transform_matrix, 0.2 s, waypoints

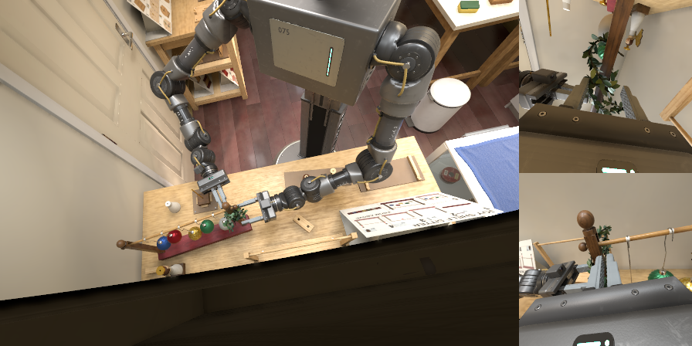R 589 -82 255, 55 83 -9, 83 -55 0, 7. L 579 -20 192, 74 -66 7, 67 75 0, 58. Base. Camera 655 253 1104, -25 -30 -92, -51 85 -14
right matrix: 0.051 0.833 0.551 0.589 0.073 -0.553 0.830 -0.082 0.996 -0.002 -0.089 0.255; gripper: 0.007
left matrix: 0.054 0.665 0.745 0.579 -0.047 0.747 -0.664 -0.020 -0.997 0.001 0.072 0.192; gripper: 0.058
base: 0.000 0.000 0.000

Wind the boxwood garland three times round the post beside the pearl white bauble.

right matrix: 0.051 0.833 0.550 0.589 0.073 -0.553 0.830 -0.082 0.996 -0.002 -0.089 0.255; gripper: 0.006
left matrix: 0.051 0.665 0.745 0.598 -0.045 0.747 -0.664 -0.037 -0.998 0.001 0.068 0.192
